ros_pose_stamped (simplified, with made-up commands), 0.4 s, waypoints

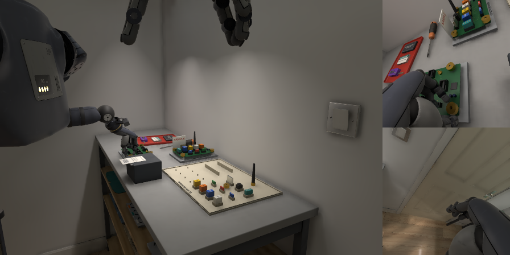R 400 -269 453, 0 0 -100, 100 0 0, 96, tips 15 -12 123, 21 106 124, 4 106 125, -13 107 122, -28 104 102. L 185 567 46, 0 -1 -100, -63 -78 0, 15, tips 16 -25 124, 15 -67 125, 7 -44 71, -10 -40 61, -22 -40 55. Base. Camera 389 -574 414, 6 97 -21, 100 -6 0
right_pose: {position: {x: 0.3996, y: -0.2695, z: 0.4535}, orientation: {x: -0.707, y: -0.707, z: 0.000, w: 0.000}}
right_gripper: {position: 0.0960}
right_thumb: {thumb_x: 0.0150, thumb_y: -0.0121, thumb_z: 0.1231}
right_index: {index_x: 0.0211, index_y: 0.1056, index_z: 0.1242}
right_middle: {middle_x: 0.0040, middle_y: 0.1063, middle_z: 0.1253}
right_ring: {ring_x: -0.0125, ring_y: 0.1067, ring_z: 0.1216}
right_little: {little_x: -0.0281, little_y: 0.1044, little_z: 0.1022}
left_pose: {position: {x: 0.1850, y: 0.5668, z: 0.0463}, orientation: {x: 0.942, y: -0.335, z: 0.002, w: 0.002}}
left_gripper: {position: 0.0149}
left_thumb: {thumb_x: 0.0155, thumb_y: -0.0254, thumb_z: 0.1243}
left_index: {index_x: 0.0148, index_y: -0.0669, index_z: 0.1249}
left_middle: {middle_x: 0.0067, middle_y: -0.0437, middle_z: 0.0708}
left_ring: {ring_x: -0.0096, ring_y: -0.0403, ring_z: 0.0606}
left_little: {little_x: -0.0215, little_y: -0.0397, little_z: 0.0551}
base: {forward: 0.0000, left: 0.0000, turn_left: 0.000}

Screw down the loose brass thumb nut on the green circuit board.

right_pose: {position: {x: 0.3998, y: -0.2698, z: 0.4536}, orientation: {x: -0.707, y: -0.707, z: 0.000, w: 0.000}}
left_pose: {position: {x: 0.1847, y: 0.5670, z: 0.0524}, orientation: {x: 0.999, y: -0.032, z: 0.001, w: 0.001}}
left_gripper: {position: 0.0152}
left_thumb: {thumb_x: 0.0152, thumb_y: -0.0252, thumb_z: 0.1243}
left_index: {index_x: 0.0149, index_y: -0.0672, index_z: 0.1248}
left_middle: {middle_x: 0.0057, middle_y: -0.0433, middle_z: 0.0745}
left_ring: {ring_x: -0.0095, ring_y: -0.0403, ring_z: 0.0633}
left_little: {little_x: -0.0216, little_y: -0.0396, little_z: 0.0580}
base: {forward: 0.0000, left: 0.0001, turn_left: -0.001}
